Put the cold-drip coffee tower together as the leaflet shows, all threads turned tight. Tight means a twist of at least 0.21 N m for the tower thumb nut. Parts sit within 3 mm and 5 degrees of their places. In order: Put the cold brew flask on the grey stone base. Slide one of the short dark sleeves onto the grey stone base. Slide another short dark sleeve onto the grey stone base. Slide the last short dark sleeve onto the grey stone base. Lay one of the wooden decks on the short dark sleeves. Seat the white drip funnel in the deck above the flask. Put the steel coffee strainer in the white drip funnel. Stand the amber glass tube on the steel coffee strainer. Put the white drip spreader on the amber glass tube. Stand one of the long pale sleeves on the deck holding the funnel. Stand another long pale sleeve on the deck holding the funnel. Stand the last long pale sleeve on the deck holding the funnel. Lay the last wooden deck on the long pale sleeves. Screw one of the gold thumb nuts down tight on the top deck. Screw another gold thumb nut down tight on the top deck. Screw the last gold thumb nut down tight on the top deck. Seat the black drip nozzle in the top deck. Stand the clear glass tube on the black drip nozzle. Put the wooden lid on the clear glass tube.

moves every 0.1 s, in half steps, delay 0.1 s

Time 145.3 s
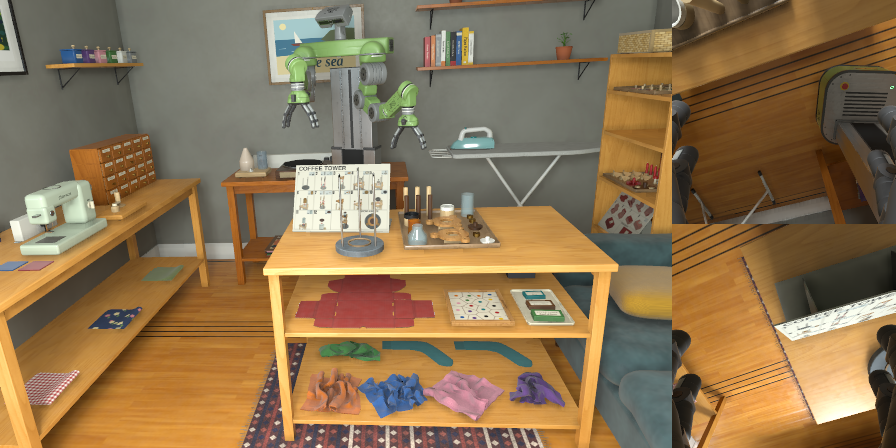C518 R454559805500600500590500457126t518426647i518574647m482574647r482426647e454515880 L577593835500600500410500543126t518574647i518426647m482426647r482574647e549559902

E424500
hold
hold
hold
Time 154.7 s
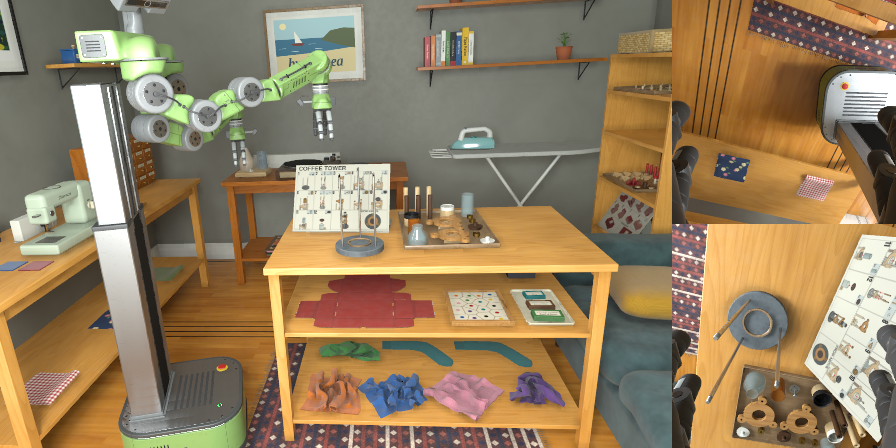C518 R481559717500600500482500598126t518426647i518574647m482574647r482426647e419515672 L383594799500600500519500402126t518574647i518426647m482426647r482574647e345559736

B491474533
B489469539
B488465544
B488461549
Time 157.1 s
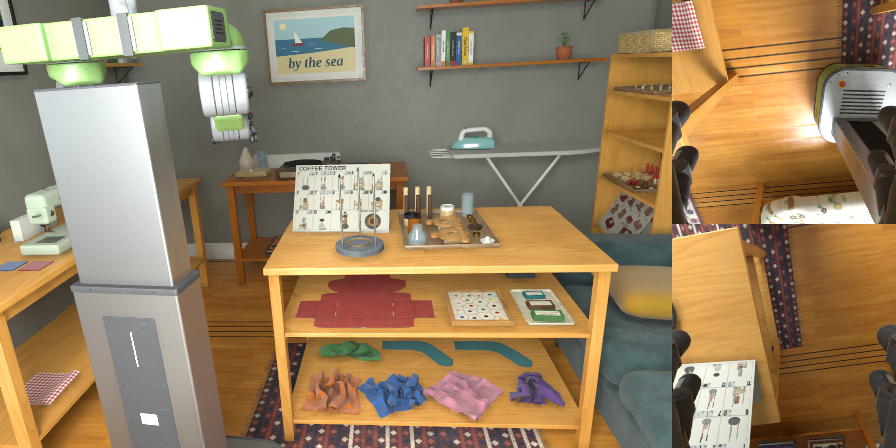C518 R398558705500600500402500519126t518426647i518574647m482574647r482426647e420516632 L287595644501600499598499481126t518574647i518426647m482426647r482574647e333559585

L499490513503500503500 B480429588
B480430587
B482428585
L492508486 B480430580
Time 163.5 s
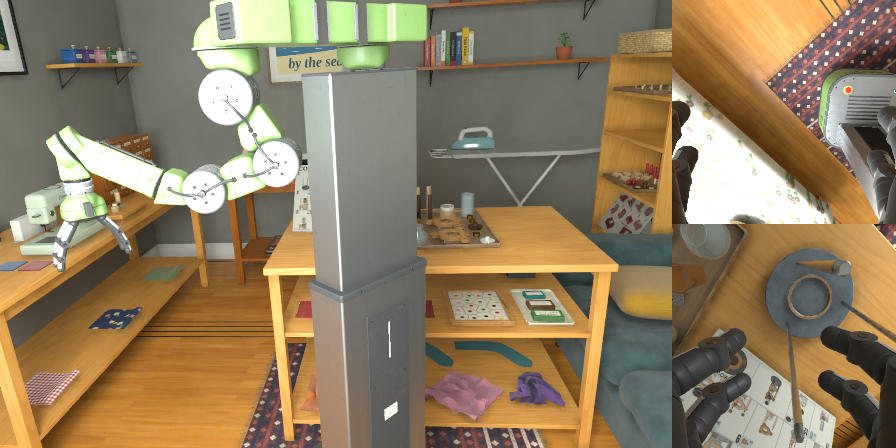C518 R525597707499600499417499444052t518466647i518534647m482534647r482466647e518548632 L348596521500600500575500566126t518574647i518426647m482426647r482574647e421561520

R594568486 L496504498
R590572481
R586574479 L498504498
R584580477 L496504496
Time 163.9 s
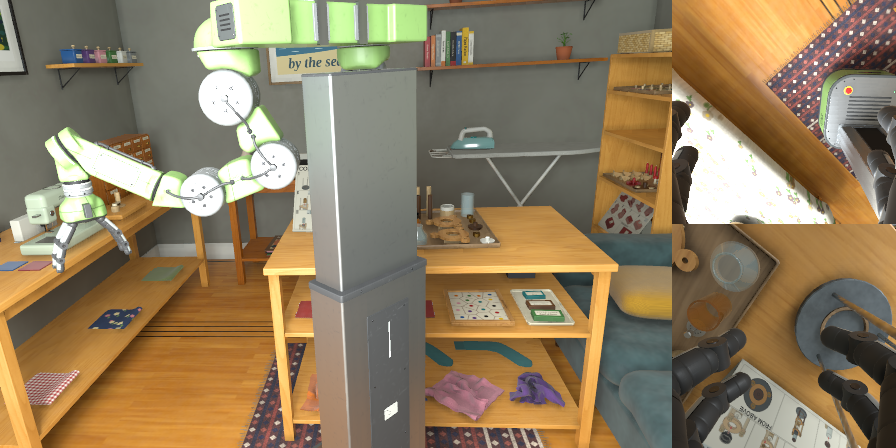C518 R545611705499600499417499444052t518466647i518534647m482534647r482466647e526553631 L347597522500600500575500566126t518574647i518426647m482426647r482574647e419562520

R578584475
R564584477 L496506498
R552582479
R534570485 L496506498
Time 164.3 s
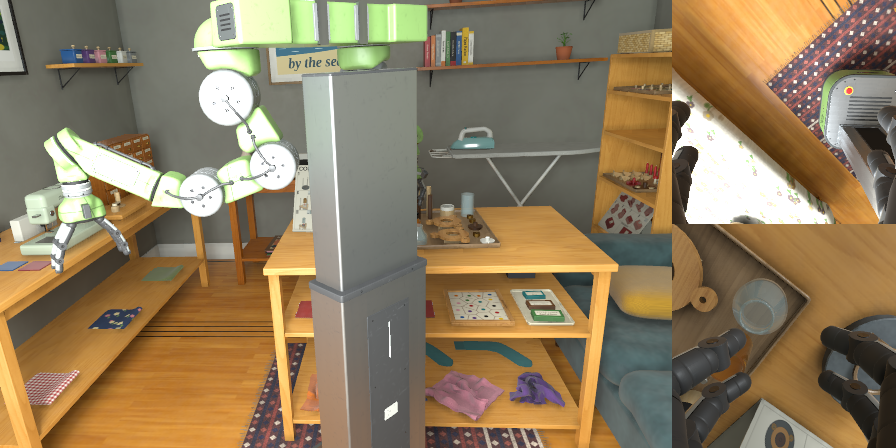C518 R561628700499600499417498444052t518466647i518534647m482534647r482466647e532560630 L347597521499600500575500566126t518574647i518426647m482426647r482574647e419563520

R520558488
R508532494
R502512496
hold
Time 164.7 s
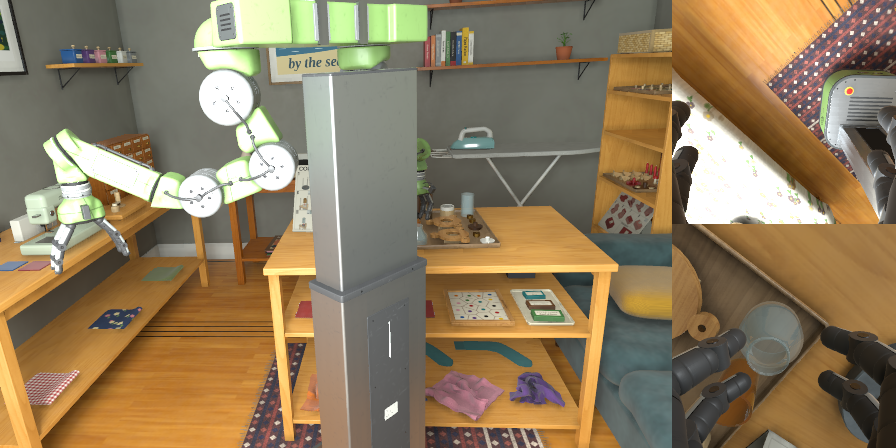C518 R566640698499600499417499444052t518466647i518534647m482534647r482466647e534564630 L346598522500600500575500566126t518574647i518426647m482426647r482574647e418563520

hold
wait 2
L500504496
hold
L500504496
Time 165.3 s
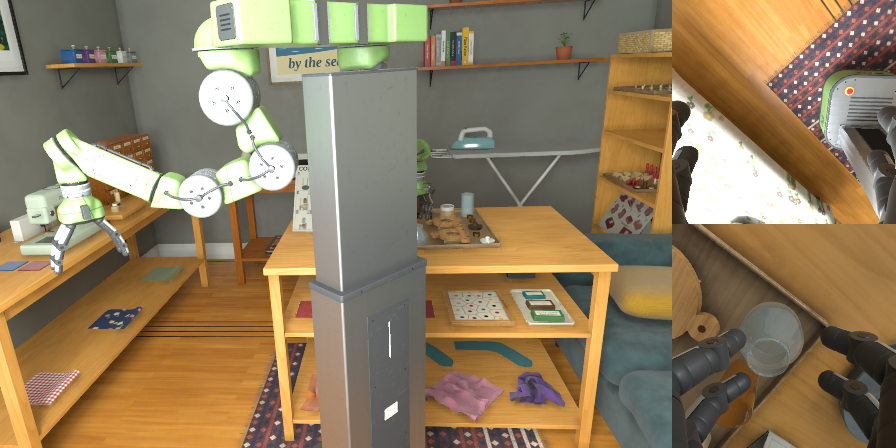C518 R566640698500600499417500444052t518466647i518534647m482534647r482466647e534564629 L346598521499600500575500566126t518574647i518426647m482426647r482574647e418563520

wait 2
R502512510502502500500
R506522522
R506532526
R506534522
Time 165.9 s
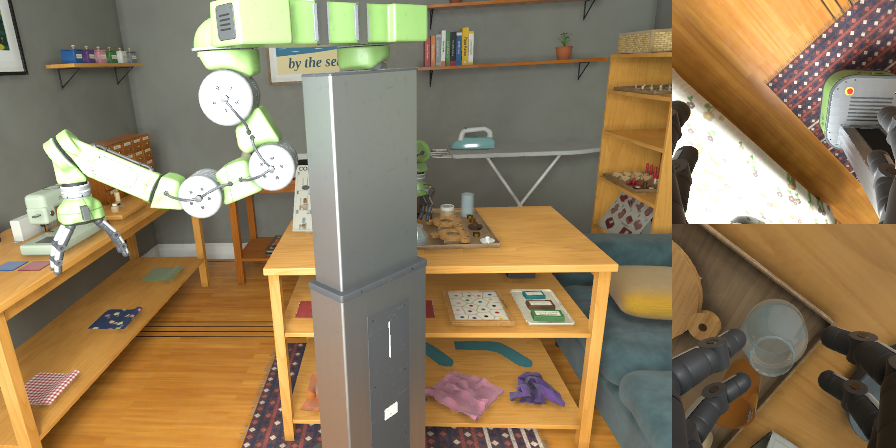C518 R566642700500600500417500444052t518466647i518534647m482534647r482466647e535564632 L346598521499600500575500566126t518574647i518426647m482426647r482574647e418563520

R502536510
R500530502
R500518498
hold
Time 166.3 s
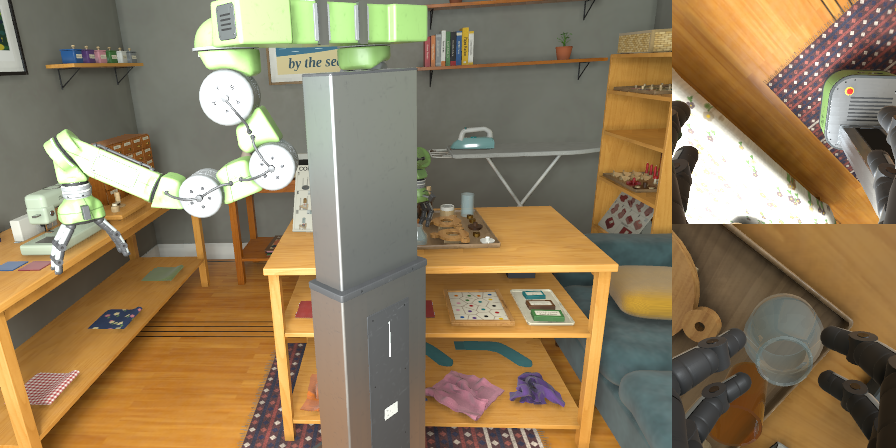C518 R567649703500600500417499444052t518466647i518534647m482534647r482466647e537564636 L346598521499600500575500566126t518574647i518426647m482426647r482574647e418563520

hold
hold
Rt500503500i500497500m500497500r500503500
Rt500509500i500492500m500492500r500509500
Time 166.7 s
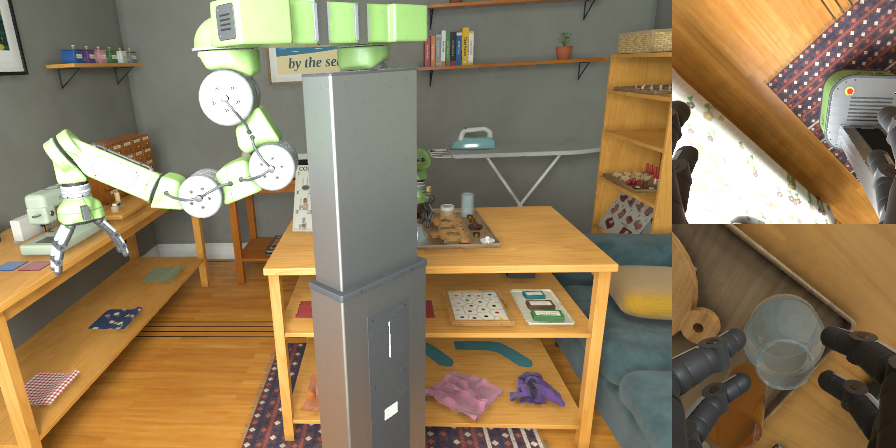C518 R567649703500600500417500444052t518466647i518534647m482534647r482466647e537564636 L346598521499600500575500566126t518574647i518426647m482426647r482574647e418563520

Rt500512500i500488500m500488500r500512500
Rt500513500i500488500m500488500r500512500
Rt500511500i500488500m500488500r500512500
Rt500504498i500494498m500494498r500506498
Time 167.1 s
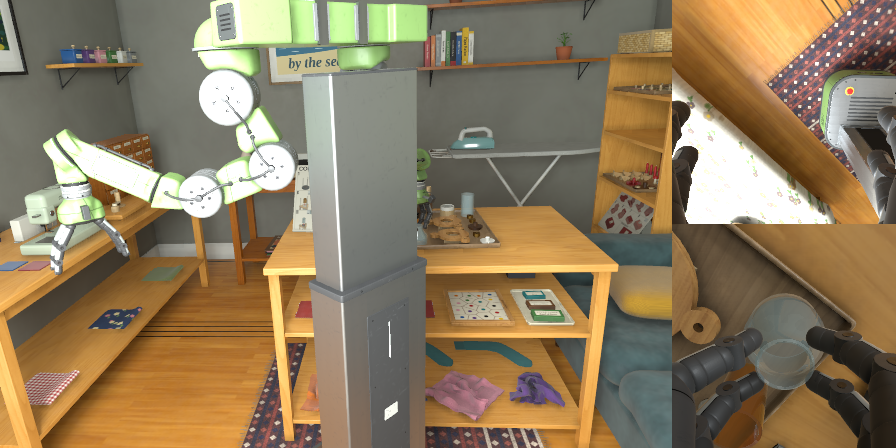C518 R567649703500600500417500444027t518479647i518522647m482522647r482478647e537565636 L346598521499600500575500566126t518574647i518426647m482426647r482574647e418563520

Rt500511495i500484494m500485494r500515494
Rt500519491i500473487m500474487r500525487
R500496498t500517493i500478490m500478490r500522490
R500480498t500515494m500480492
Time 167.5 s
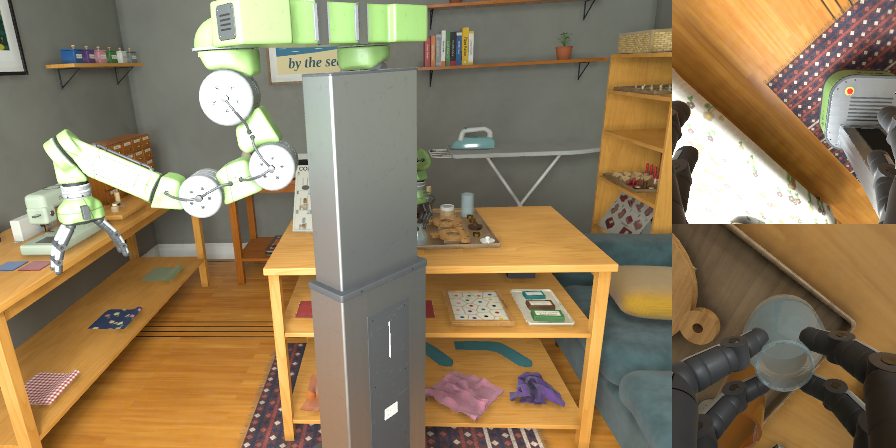C518 R567649703500600500417500444020t519483646i518518646m482518645r482483645e537565636 L346598521499600500575500566126t518574647i518426647m482426647r482574647e418563520

R496460498r500520492
R480434498
R458418495t499516493i500477490m500479491r500522490
R440412497t499518492i500474488m500475489r500526488
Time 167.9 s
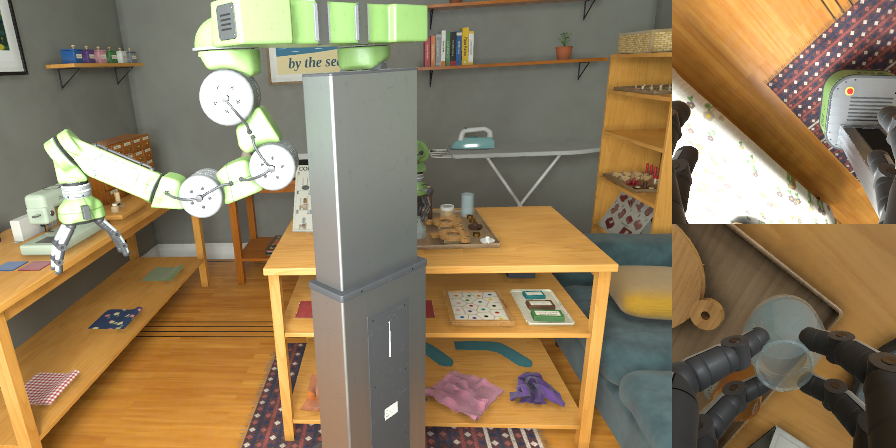C518 R564640703500600501417500444020t519483646i518518645m482517645r482483645e535564634 L346598521499600500575501566126t518574647i518426647m482426647r482574647e418563520

R428414499t499520491i500471486m500472487r500529486
R422418503498506500500t499521490i500469485m500471486r500530485
R422416509498514500500
R426416513498520500500i500470484
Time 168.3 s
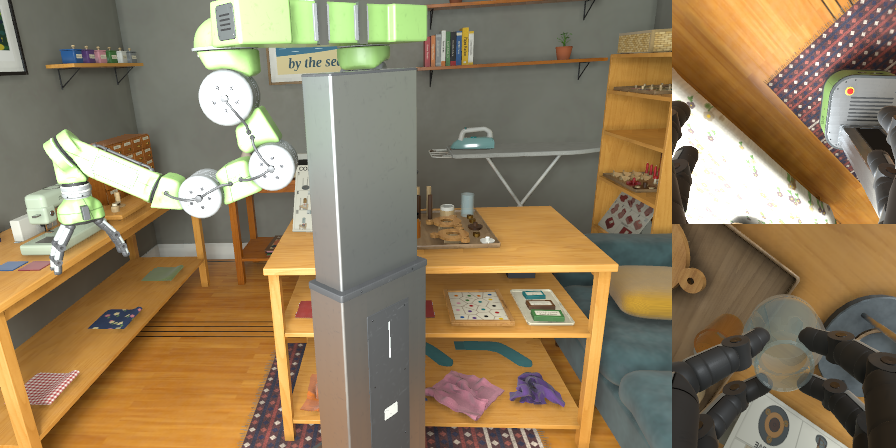C518 R550622704501600501415501447019t519483645i518518645m482517645r482483645e528560629 L346598521499600500575500566126t518574647i518426647m482426647r482574647e418563520

R428412517498520502500
R430412515500516502500
R428412511500510502500
R420422495
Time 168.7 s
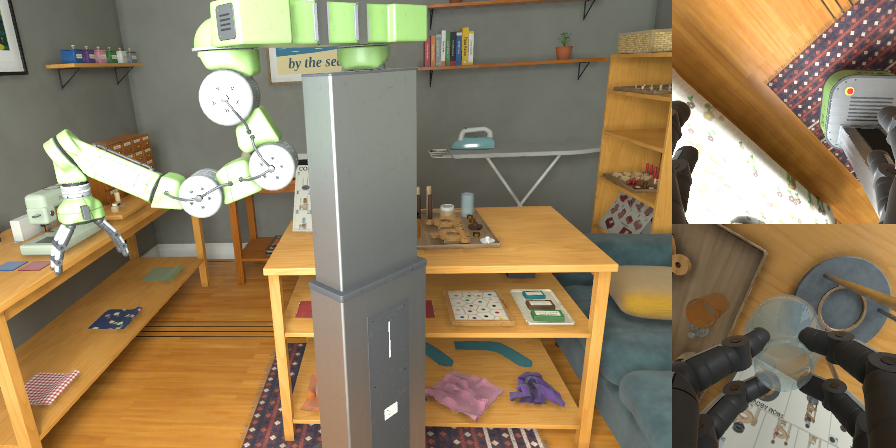C518 R535604707501600501409501458019t519483645i518518645m482517645r482483645e522554631 L346598521499600500575500566126t518574647i518426647m482426647r482574647e418563520

R412434481
R413458469
R419476467
R438502473
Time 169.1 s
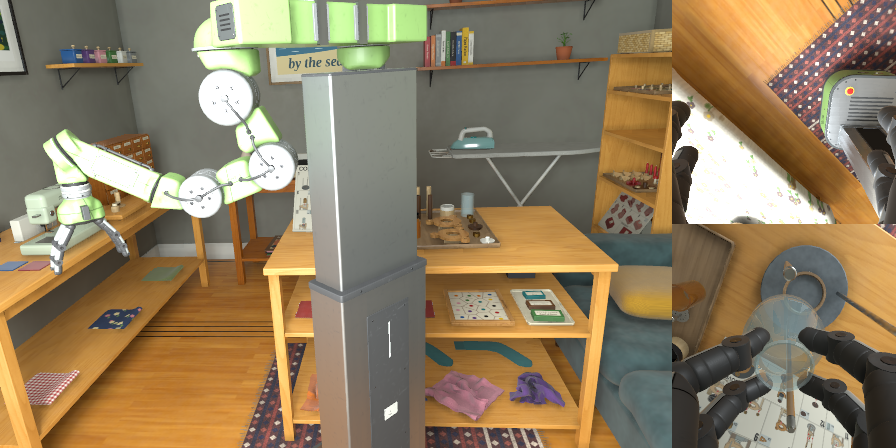C518 R518592703501600501409501459019t519483645i518518645m482517645r482483645e516549628 L346598521499600500575500566126t518574647i518426647m482426647r482574647e418563520

R460518481e486500488
R482520490e494498494
Re498494500
hold
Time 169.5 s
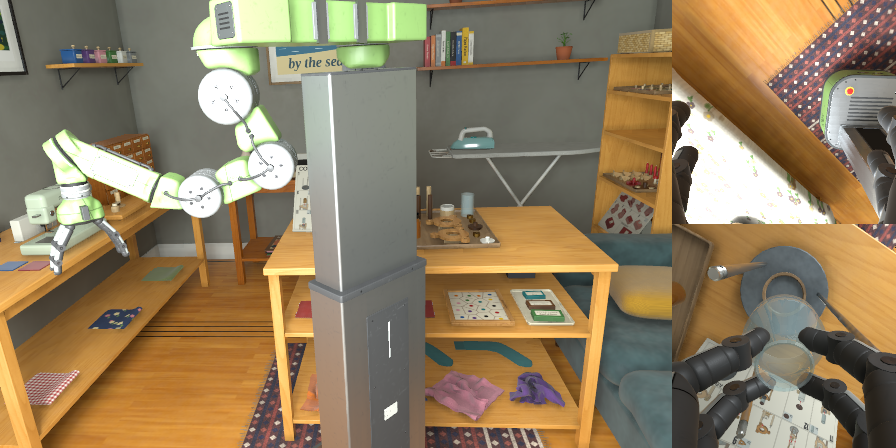C518 R510594700500600501409500458019t519483645i518518645m482517645r482483645e512550625 L346598521500600500575500566126t518574647i518426647m482426647r482574647e418563520

hold
hold
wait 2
R502500496
hold
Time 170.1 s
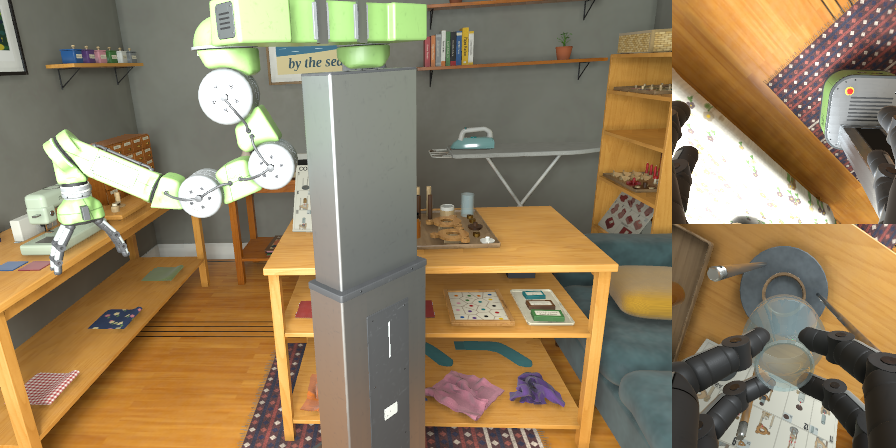C518 R510594700500600500409500458019t519483645i518518645m482517645r482483645e513550625 L346598521499600500575500566126t518574647i518426647m482426647r482574647e418563520

hold
hold
R500512500
R500528502
R500550502
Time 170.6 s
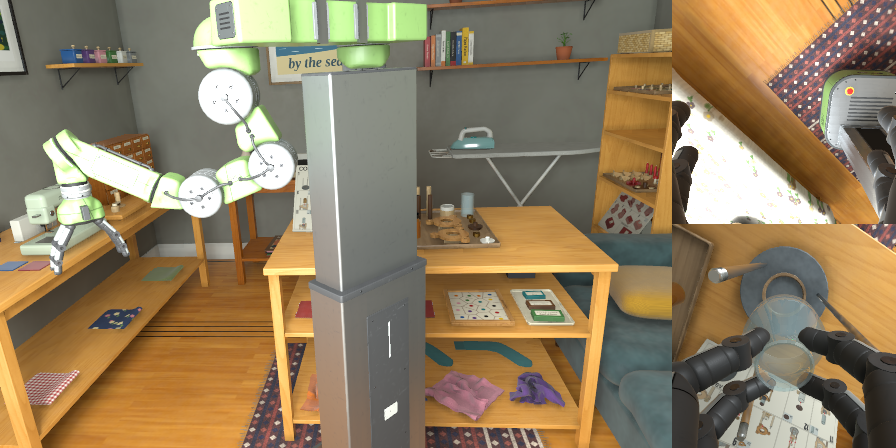C518 R510595700500600501409500459019t519483645i518518645m482517645r482483645e513550625 L346598521499600500575500566126t518574647i518426647m482426647r482574647e418563520

R500568500
R500582496i501469484m501471486r501529485
R502584496
R502586498i501469484m501471486r501529485
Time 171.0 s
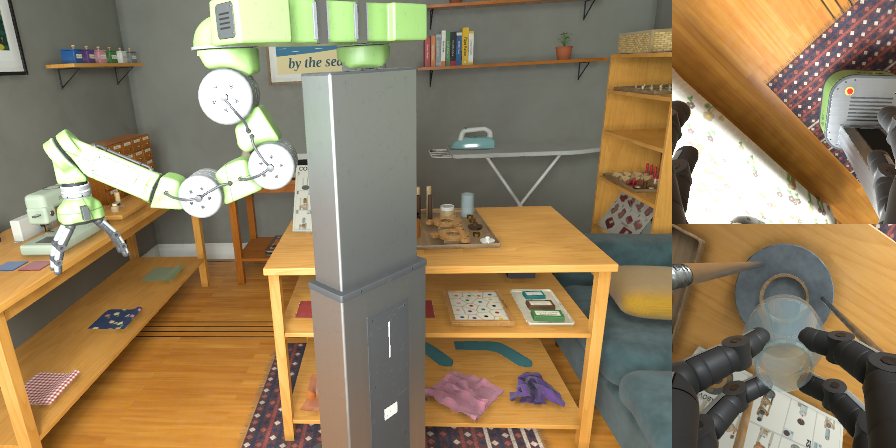C518 R510608701500600500409500458019t519483645i518518645m482517645r482483645e513557624 L346598521499600500575500566126t518574647i518426647m482426647r482574647e418563520

R502584498i501470484m501471486r501529485
R500584498i501470484m501471486r501529485
R500584498i501469484m501471486r501529485
R500580498i501469484m501471486r501529485
